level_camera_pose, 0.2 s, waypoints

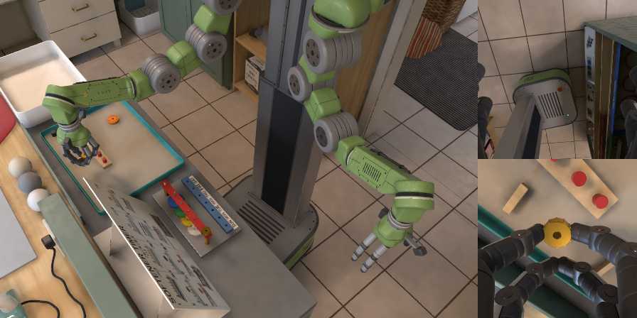R -470 1063 865, 0 100 -1, 99 0 -11, 18, tips 18 -16 146, 18 17 146, -18 6 146, -18 -4 146. L 401 1010 527, 0 100 0, -86 0 -51, 126, tips 18 74 147, 18 -74 147, -18 -74 147, -18 74 147. Base. Camera 1135, 2 77 63, 100 -2 0
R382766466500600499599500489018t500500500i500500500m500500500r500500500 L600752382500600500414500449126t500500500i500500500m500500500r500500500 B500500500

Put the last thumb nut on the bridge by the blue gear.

R390757464500600500598500522003t500522490i500469485m500468480r500531479
